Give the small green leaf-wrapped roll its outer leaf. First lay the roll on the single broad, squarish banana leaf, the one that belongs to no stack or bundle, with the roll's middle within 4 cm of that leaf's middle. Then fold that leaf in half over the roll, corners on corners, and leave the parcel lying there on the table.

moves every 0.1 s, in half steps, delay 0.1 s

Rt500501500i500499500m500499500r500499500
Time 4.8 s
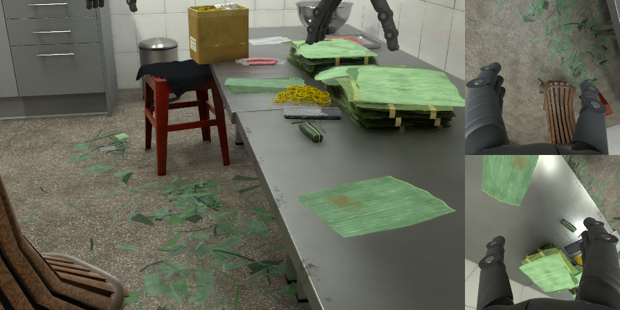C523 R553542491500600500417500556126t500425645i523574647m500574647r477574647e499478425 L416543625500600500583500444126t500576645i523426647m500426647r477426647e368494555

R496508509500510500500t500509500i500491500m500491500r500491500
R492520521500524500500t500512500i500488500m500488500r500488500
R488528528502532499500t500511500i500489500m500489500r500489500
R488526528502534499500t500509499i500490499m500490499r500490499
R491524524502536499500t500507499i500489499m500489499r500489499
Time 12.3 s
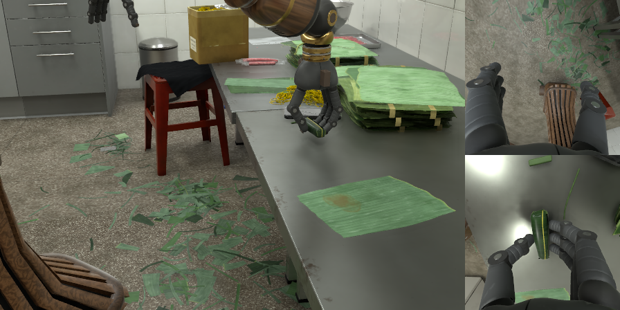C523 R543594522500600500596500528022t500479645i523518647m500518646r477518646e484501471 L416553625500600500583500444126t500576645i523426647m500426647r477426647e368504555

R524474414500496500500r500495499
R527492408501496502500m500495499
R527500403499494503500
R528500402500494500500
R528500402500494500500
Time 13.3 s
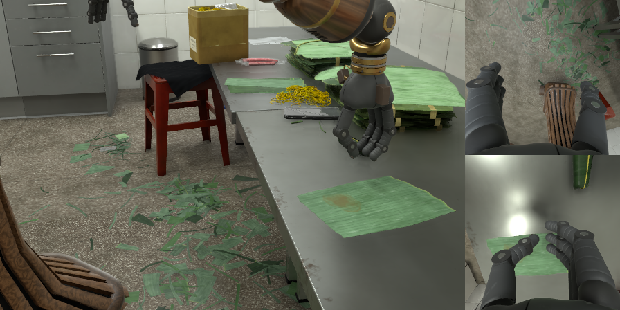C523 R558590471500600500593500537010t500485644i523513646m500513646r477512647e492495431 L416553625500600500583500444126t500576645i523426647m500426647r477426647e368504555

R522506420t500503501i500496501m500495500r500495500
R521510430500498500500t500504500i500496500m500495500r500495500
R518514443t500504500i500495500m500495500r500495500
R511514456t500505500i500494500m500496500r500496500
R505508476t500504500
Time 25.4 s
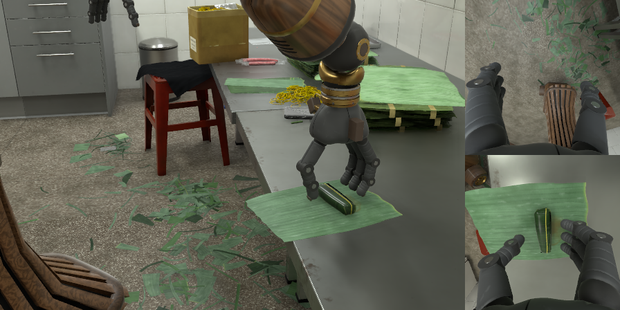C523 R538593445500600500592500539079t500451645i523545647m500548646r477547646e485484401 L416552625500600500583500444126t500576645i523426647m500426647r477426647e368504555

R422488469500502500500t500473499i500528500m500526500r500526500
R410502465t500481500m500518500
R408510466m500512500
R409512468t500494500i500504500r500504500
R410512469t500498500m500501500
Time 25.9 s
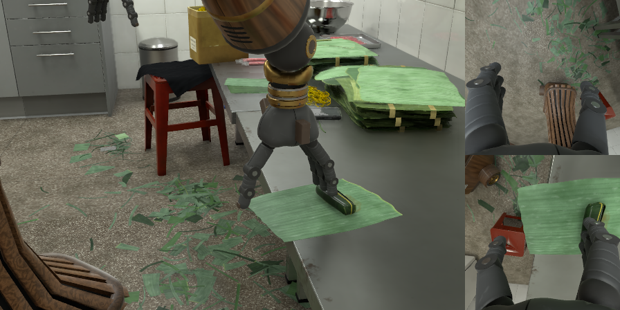C523 R517593436500600500592500538126t500426645i523573646m500574647r477573646e478476389 L416552625500600500583500444126t500576645i523426647m500426647r477426647e368504555

R409514468t500499500
R413520466
R418524467500502500500
R427528471
R439530475
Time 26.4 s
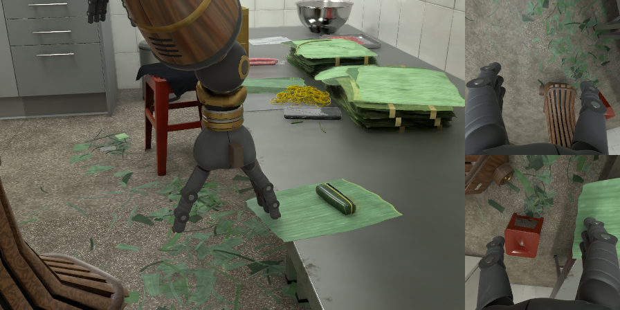C523 R493598427501600500593500538126t500424645i523574647m500574647r477574647e464474382 L416552625500600500583500444126t500576645i523426647m500426647r477426647e368504555

R448528479
R460524484
R478514490
hold
R500500500
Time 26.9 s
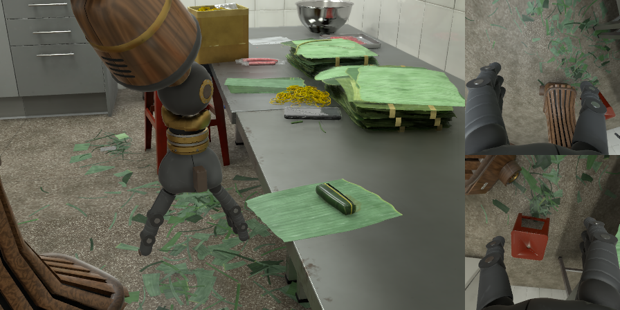C523 R483604423500600500593500538126t500424645i523574647m500574647r477574647e452478382 L416552625500600500583500444126t500576645i523426647m500426647r477426647e368504555

hold
hold
Rt500495498i500505498m500505498r500504498 L499498498
Rt500486492i500514493m500514493r500514493
Rt500478484i500523486m500523486r500523486
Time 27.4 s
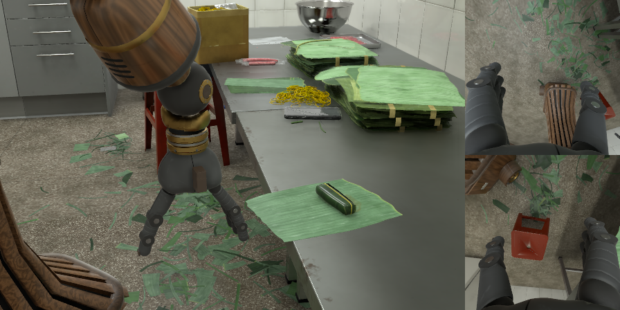C523 R483604423500600500593500538126t500420643i523578645m500578645r477578645e452478381 L415552625500600500583500444126t500576645i523426647m500426647r477426647e367504554

Rt500477482i500523484m500524484r500524484
Rt500483485i500517487
hold
L500498500
hold
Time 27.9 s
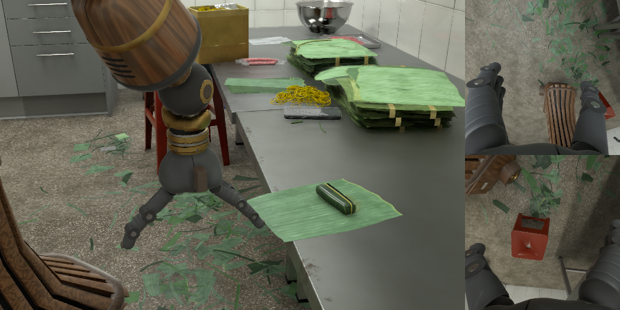C523 R483604423500600500593500538126t500399626i523602629m500602629r477602629e452478382 L416552625500600500583500444126t500576645i523426647m500426647r477426647e368504555

R500502500r500501499
R499516498
R499528498
R506528503
R517520506
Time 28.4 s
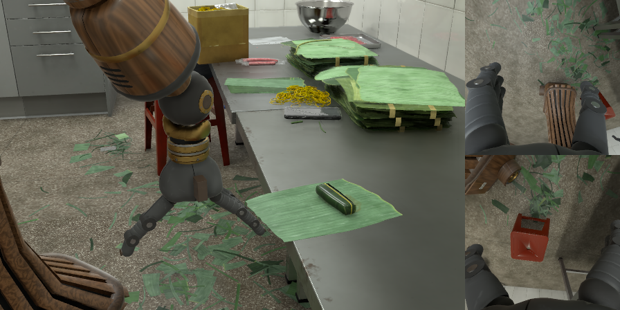C523 R483608423500600500593500538126t500398625i523602629m500602629r477602629e450480383 L416552625500600500583500444126t500576645i523426647m500426647r477426647e368504555

R523502507
R523484507
R516472507
R509466504
R508464502
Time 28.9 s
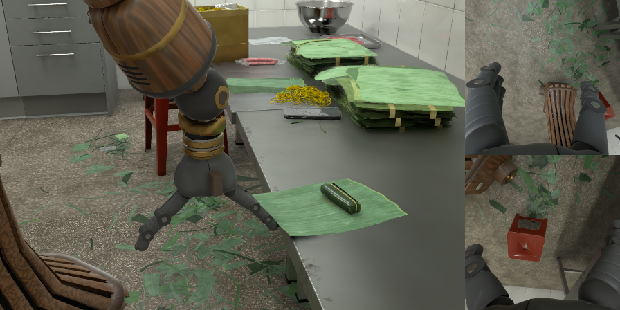C523 R488605425500600500593500538126t500398625i523602629m500602629r477602629e455479383 L416553625500600500582500443126t500576645i523426647m500426647r477426647e368504555

R508464502
R513466506
R514468508
R508480505 L500500500
hold
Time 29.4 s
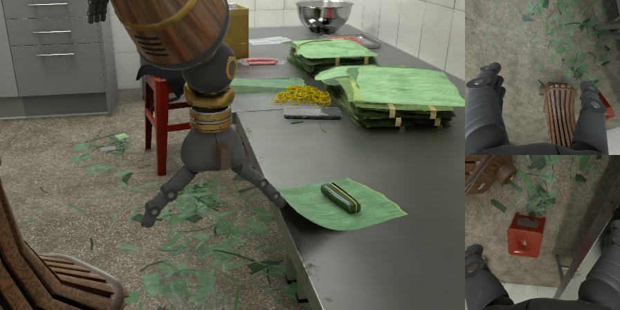C523 R491597426500600500593500538126t500398625i523602629m500602629r477602629e462472380 L416553625500600500583500444126t500576645i523426647m500426647r477426647e367504555

hold
hold
L502500499
hold
R511486503t500508508i500490506m500491506r500490506
R532464511t500512511i500487509m500487508r500487509
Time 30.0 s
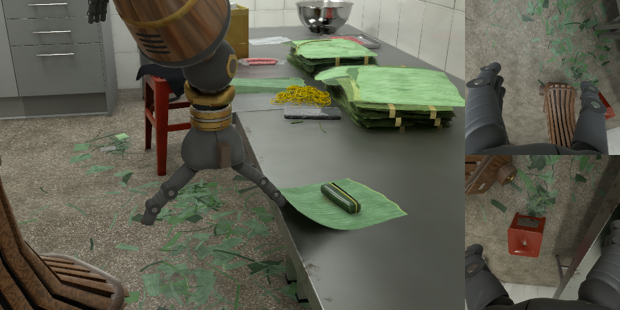C523 R491596426500600500593500538126t500398625i523602629m500602629r477602629e463471380 L416553625500600500583500444126t500576645i523426647m500426647r477426647e368504555

R545452518t500512510i500487508r500487508
R543452519t500514510i500489507m500490505r500489507
R541456515t500514510i500490507m500490507r500491506
R544460516t500512508i500488508m500487508r500487508
R548466518t500512507i500488507m500489507r500488507 L501500502
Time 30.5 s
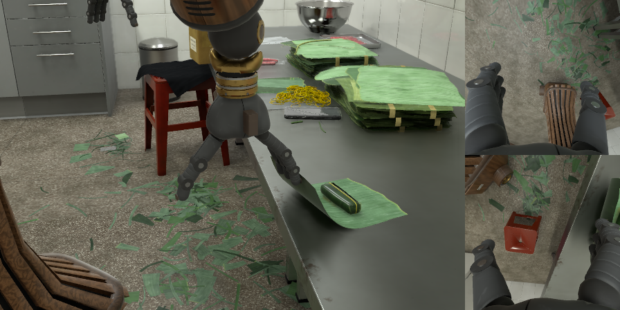C523 R502585431500600500593500538126t500413638i523586640m500587639r477586639e479461380 L416552625500600500583500444126t500576645i523426647m500426647r477426647e368504555

R551474519t500513504i500486504m500487505r500487505
R552482521t500511503i500487502m500489503r500488503
R553488520t500507502i500489501m500490502r500490501
R553494520t500501500i500487500m500486500r500487500
R555498523i500488500m500488500r500488500
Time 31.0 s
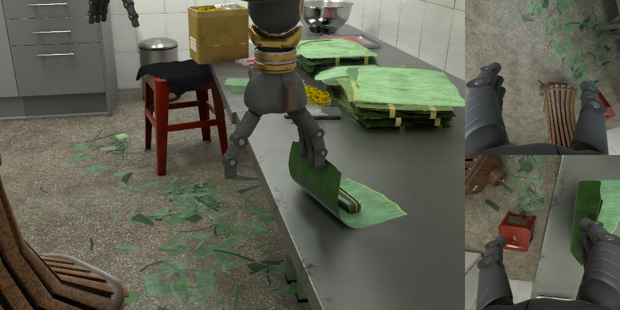C523 R517579436500600500593500538121t500429645i523565647m500568647r477566647e492457386 L416553625500600500582500443126t500576645i523426647m500426647r477426647e368504555

R556504525500500500500t500504500i500488500m500489500r500488500 L498500501
R556510525t500511500i500488500m500488500r500488500
R553516522t500512500i500488500m500488500r500488500 L500500500
R551520519t500512500i500488500m500488500r500488500
R548522518t500511500i500488500m500488500r500488500
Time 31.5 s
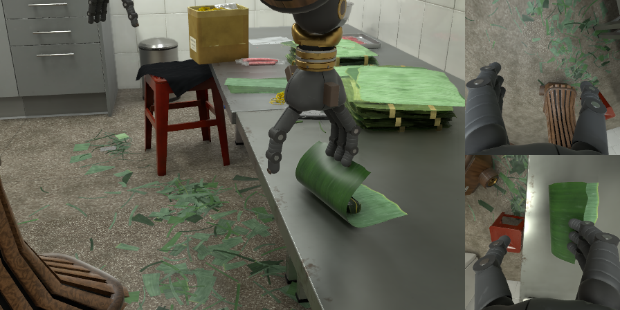C523 R532581443500600500593500538093t500438645i523547647m500549647r477548647e490471393 L416553625500600500583500444126t500576645i523426647m500426647r477426647e367504555

R544524516t500510500i500488500m500488500r500488500
R532522511t500511500i500495500m500488500r500489500
R518516508t500512500i500495500m500495500r500495500
R509510504t500512500i500496500m500495500r500496500
R505508501t500512500
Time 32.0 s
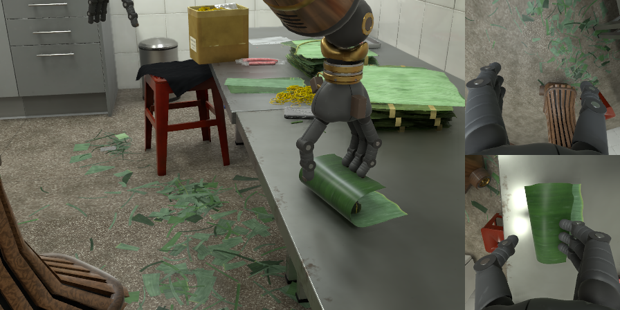C523 R541587447500600500593500538065t500452645i523535647m500534647r477534647e488480400 L416553625500600500583500444126t500576645i523426647m500426647r477426647e368504555

R506508503t500510499
R508508502t500500499
R508508502t500503499i500496499m500496499r500495499
R506510503i500499500m500499500r500499500
R506510503t500505500i500499500m500499500r500499500
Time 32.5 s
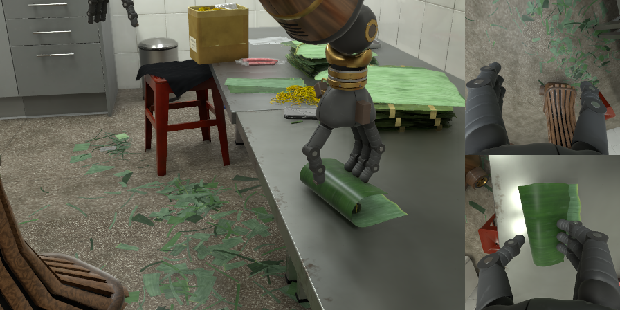C523 R543589447500600500593500537054t500460645i523531646m500532646r477532647e488483403 L416553625500600500583500444126t500576645i523426647m500426647r477426647e368504555

R506510503499500503500t500503500i500502500m500502500r500502500
R506510503i500499500m500499500r500499500
R508510505t500504500i500497500m500497500r500496500
R508510502t500501500i500499500m500499500r500499500
R508510502t500505500i500498500m500498500r500498500
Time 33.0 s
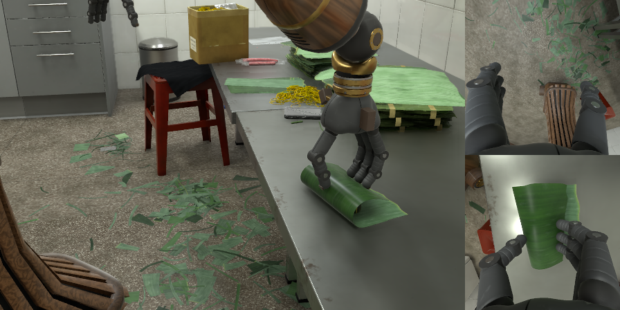C523 R545593448499600499593501537047t500465645i523530646m500530646r477529646e487487408 L416553625500600500583500444126t500576645i523426647m500426647r477426647e368504555

R505508501t500507499i500497500m500497500r500497500
Rt500505500i500498500m500498500r500498500
Ri500498500m500498500r500498500
Rt500502500i500498500m500498500r500498500
Rt500501500
hold
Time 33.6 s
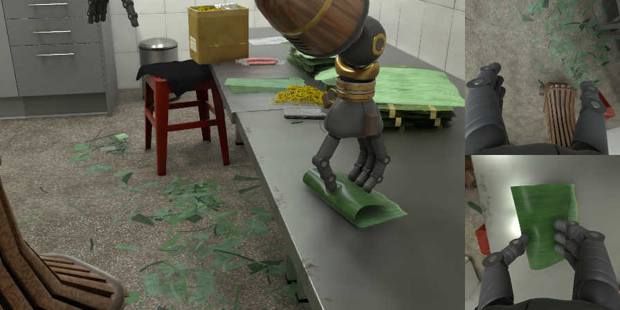C523 R546594449499600499593501537038t500470644i523526646m500527646r477526646e487488409 L416552625500600500583500444126t500576645i523426647m500426647r477426647e368504555

R505500501
R508500502
R508500502
R505500501
hold
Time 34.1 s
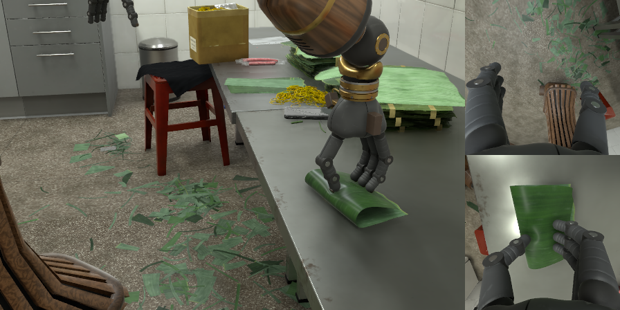C523 R548594449499600499593501537038t500470644i523526646m500526646r477525646e488488411 L416553625500600500583500444126t500576645i523426647m500426647r477426647e368504555

hold
R504504500496500509500t500499500
R507508500492500521500i500502500m500502500r500502500
R509508504488500528500t500496500i500505500m500505500r500505500
R509510504487500529500t500495500i500507500m500507500r500508500
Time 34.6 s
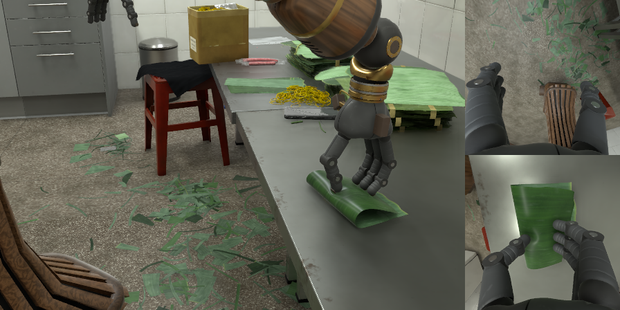C523 R549595449488599495592513537039t500470644i523526646m500526646r477526646e490491417 L416552625500600500583500444126t500576645i523426647m500426647r477426647e368504555

R506510503490500527500
R502510503492500521500
R499506503494500513500
hold
hold
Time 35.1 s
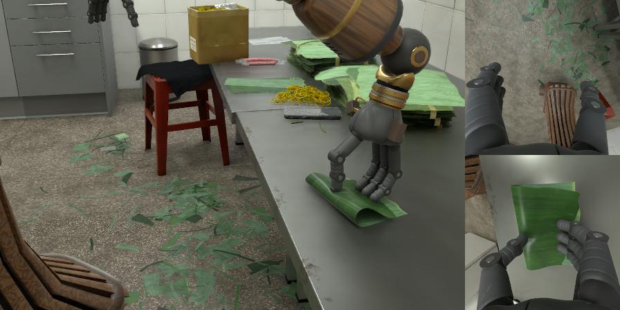C523 R550597450470594488588533535049t500466644i523532646m500532646r477532646e500492441 L416553625500600500583500444126t500576645i523426647m500426647r477426647e368504555

R498502497i500501501
Rt500497501i500504501m500504501r500504501
R496504498502500492500i500505501m500505501
R492506495506500483500r500505501
R490508494509500481500t500499500i500506500m500505500
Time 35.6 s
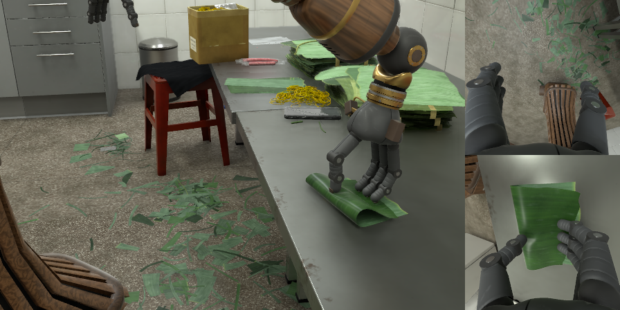C523 R549597450474596489589528536052t500464645i523533647m500533647r477533647e498492438 L416553625500600500583500444126t500576645i523426647m500426647r477426647e368504555

R492510495509500481500m500505500r500505500
R495512496507500480500t500499500i500505500m500503500
R495512499508500479500t500499500m500501500
R496514498510502478500i500501500m500499500r500501500
R495512496509502481500t500502500i500499500r500499500
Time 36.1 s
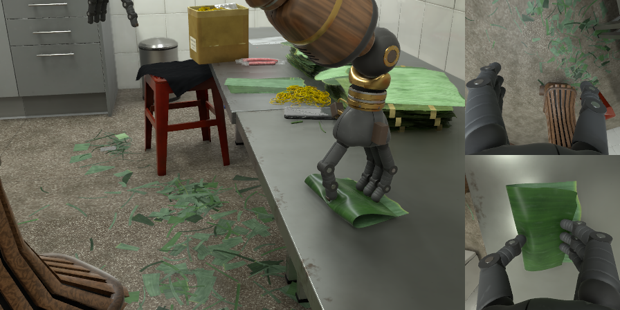C523 R548599449495600497593506537056t500463645i523537646m500537646r477537647e489492418 L416553625500600500583500444126t500576645i523426647m500426647r477426647e368504555

R496510498506500487500t500505500i500498500m500497500r500497500
Rt500509499i500496500m500496500r500495500
Rt500507500
Rt500505500
Rt500503500
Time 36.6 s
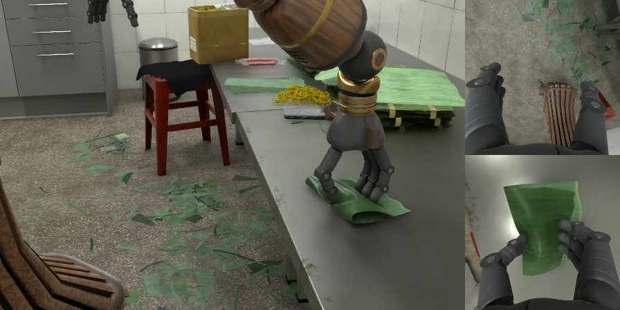C523 R548600449500600500593500538049t500467644i523534646m500534646r477534647e487492415 L416553625500600500583500444126t500576645i523426647m500426647r477426647e368504555

hold
Rt500502500
Rt500501500m500499500
R497486499
R494464497i500499500r500499500
R489446493500498500500r500499500
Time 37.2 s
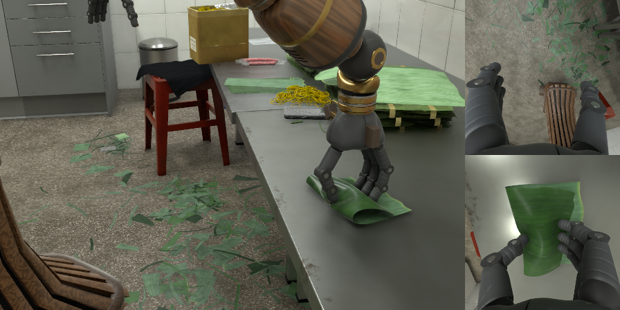C523 R548598449500600500593500537048t500467644i523533646m500533646r477533647e487491414 L416553625500600500583500444126t500576645i523426647m500426647r477426647e368504555

R480436489500496500500t500495500i500502500m500503500r500503500
R470438488500496500500
R461446486501496502500
R451460480m500501500
R443478478501498502500
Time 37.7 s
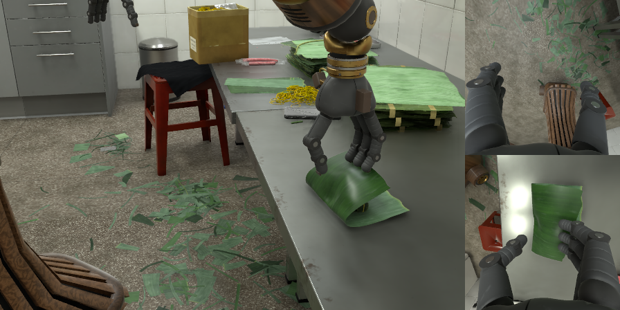C523 R540582445501600500591500541054t500464644i523535646m500535646r477535647e491471395 L416552625500600500583500444126t500576645i523426647m500426647r477426647e368504555

R443502478501496502500
R450524478
R468538484
R489542493498500501500
R503540501499500503500
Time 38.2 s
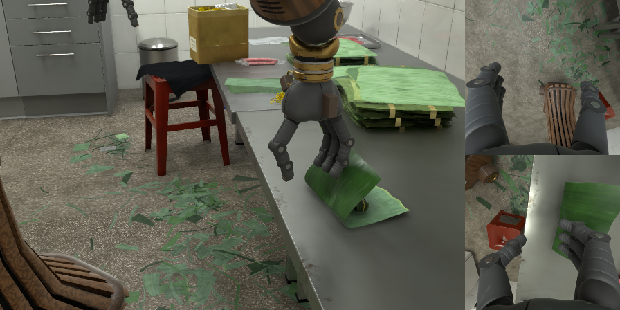C523 R528586440500600500591500542054t500463644i523535646m500535646r477535647e485473392 L416552625500600500583500444126t500576645i523426647m500426647r477426647e368504555

R509536504499500503500 L500500500
R515532505498500504500
R521528508 L503498501
R518526508
R513524506 L500500500
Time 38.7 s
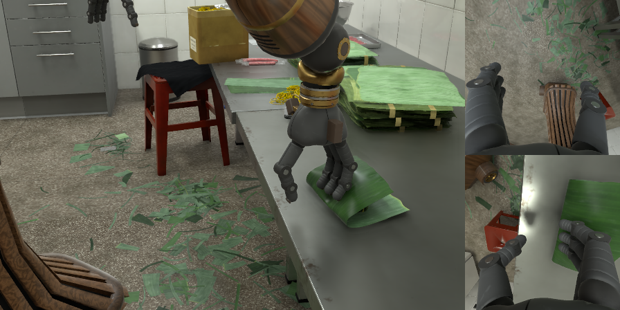C523 R532596442497600499591503542054t500463644i523535646m500535646r477535647e482485400 L416552625500600500583500444126t500576645i523426647m500426647r477426647e368504555

R505520504
R501516502
R499512498
R500508500i500501500
Ri500502501
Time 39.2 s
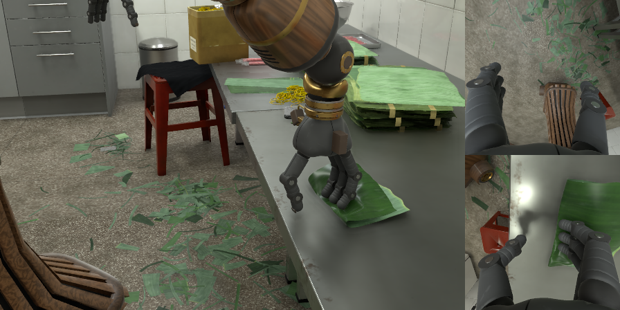C523 R533599442498600499591503542054t500463644i523535646m500535646r477535646e481488403 L416552625500600500583500444126t500576645i523426647m500426647r477426647e368504555

hold
Rr500502501
Rm500502501
Ri500503501
Rr500502501
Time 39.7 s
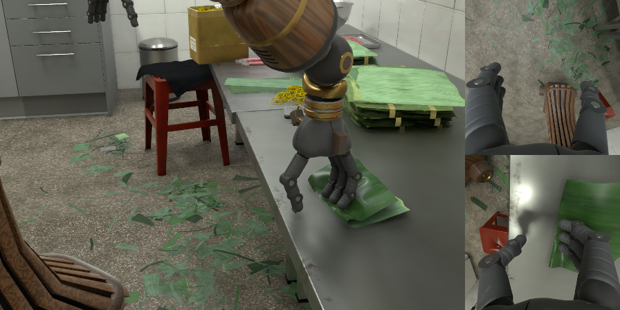C523 R533599443498600499591502542054t500463644i523534646m500535647r477535646e481488403 L416552625500600500583500444126t500576645i523426647m500426647r477426647e368504555

Ri500503501
R497504499m500503500
R489488497499502503500r500502501
R478474499499506503500i500503501m500502500 L499498498
R473468518499508503500i500501500m500499500
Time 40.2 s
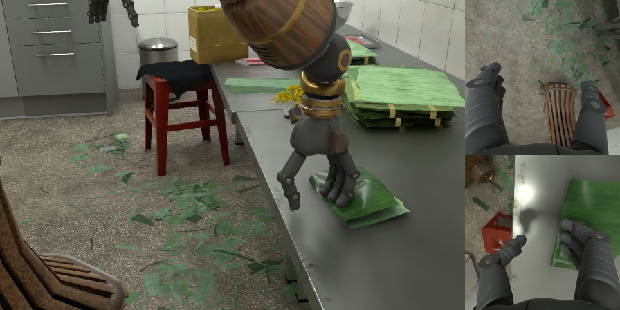C523 R531598442498600499591503541056t500463644i523537647m500537647r477537647e480487401 L416552625500600500582500443126t500576645i523426647m500426647r477426647e368504555

R473472541498510501500i500499500r500499500
R478484557500512500500i500498499
R483496559501512502500
R498516540501510502500
R511532519500508500500
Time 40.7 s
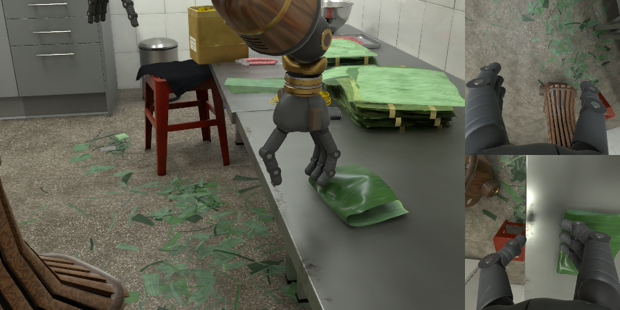C523 R526594455497600499595504531055t500463644i523536647m500536647r477536647e478490403 L416552625500600500583500444126t500576645i523426647m500426647r477426647e368504555

R511534507500506500500
R505522501500504500500
R498496497 L500500500
R489474490
R494470474
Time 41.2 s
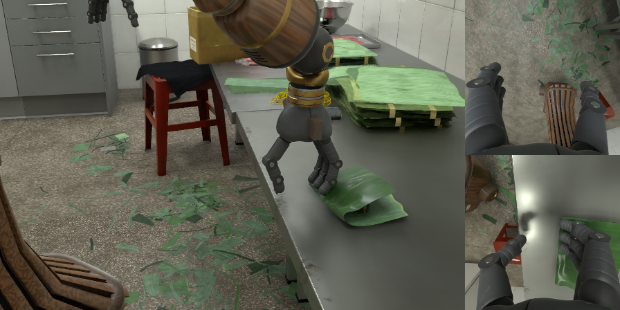C523 R527598456497600499596504528055t500463644i523535646m500536647r477536647e477493407 L416553625500600500583500444126t500576645i523426647m500426647r477426647e368504555

R502476457
R509486448
R513494444
R514496441
R512496442
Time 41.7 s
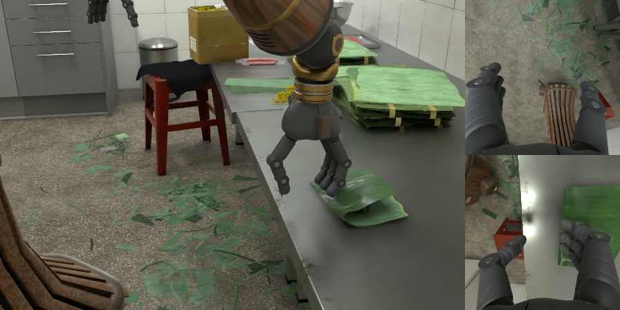C523 R529593441497600499596504528055t500463644i523535646m500536647r477536647e482481396 L415553625500600500583500444126t500576645i523426647m500426647r477426647e367504555

R513500444
R517506450 L501500502
R518520468
R517530490
R512530500
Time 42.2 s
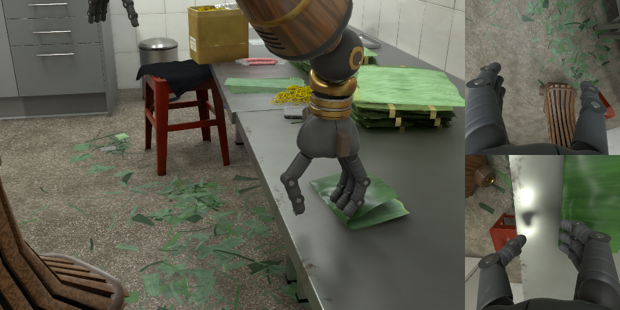C523 R534597431496600499596504528055t500463644i523535646m500536647r477536647e483480397 L416552625500600500582500443126t500576645i523426647m500426647r477426647e368504555

R506520503
R500496504r500499499
R499472510
R506458522501500497500
R512454532
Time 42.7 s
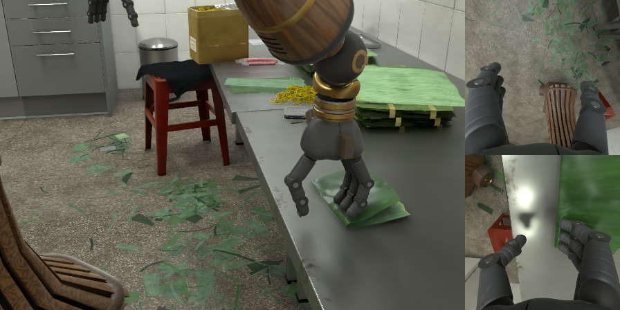C523 R535594434498600499596503528055t500463644i523535646m500535647r477535646e485479396 L416552625500600500583500444126t500576645i523426647m500426647r477426647e368504555

R520462542501500497500 L500500500
R529472546
R534484543
R536494537502500499500
R531500528
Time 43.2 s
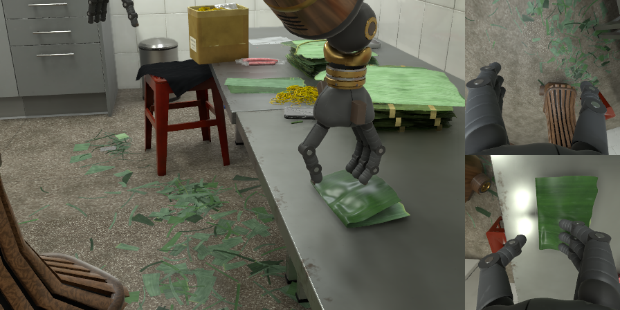C523 R543587445499600500596501528055t500463644i523535646m500535647r477535646e489480400 L416553625500600500582500443126t500576645i523426647m500426647r477426647e368504555

R524502521501500497500
R515500510
R506500506
R502500503
R499500503
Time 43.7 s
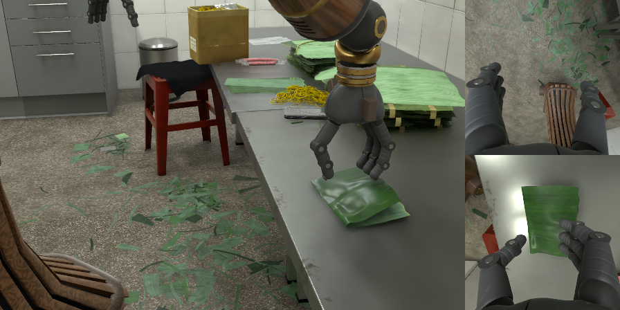C523 R546588448500600500596500528055t500463644i523535646m500535647r477535646e489483404 L416553625500600500583500444126t500576645i523426647m500426647r477426647e367504555

R502502499t500504500i500496500m500496500r500496500
R517512497500502500500t500511500i500489500m500489500r500489500
R528522497500504500500t500503500i500499500m500498500r500499500
R524528497500504500500t500502500i500498500m500498500r500498500 L502500499
R511530496500506500500t500504500i500495500m500495500r500496500
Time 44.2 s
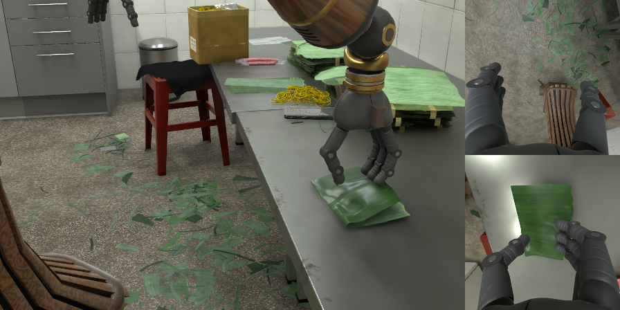C523 R551591448500600500597500526043t500469645i523530646m500530647r477530646e490486408 L416552625500600500583500444126t500576645i523426647m500426647r477426647e368504555

R504530495500506500500i500495500m500495500r500496500
R499530498500506500500i500495500m500495500r500496500
R497528499499504498500t500500501i500499500m500499500r500501500
R497524499t500503500i500498500m500498500r500498500
R506512499t500506499i500497499m500496499r500497500
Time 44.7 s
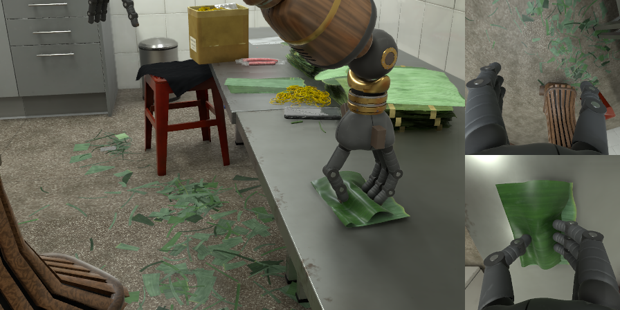C523 R551599448500600500598500521036t500472645i523525646m500525647r477526646e489491416 L416553625500600500583500444126t500576645i523426647m500426647r477426647e368504555

R515508498t500507499i500497500m500496499r500497500
R525508499t500507498m500496499r500496500 L503500501
R526506496t500507498i500496499m500496499 L504500502
R517506497t500507498m500496499r500496499 L503500501
Ri500497500
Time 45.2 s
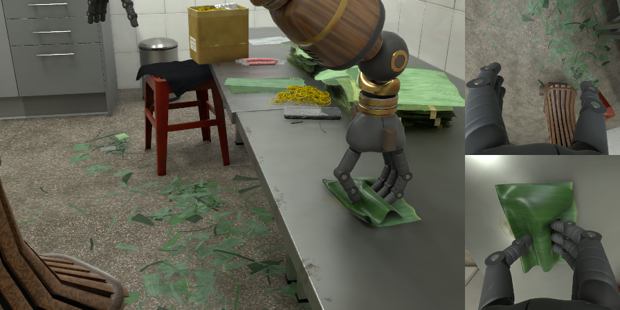C523 R556600447500600500598500521029t500475644i523522646m500522646r477523646e491492421 L416553625500600500583500444126t500576645i523426647m500426647r477426647e368504555

Rt500506499i500498500m500497500r500498500
hold
R500502500t500505499i500499500m500498500
R500488500t500497501i500506501m500506501r500506501
R499470498t500481502i500520502m500520502r500520502
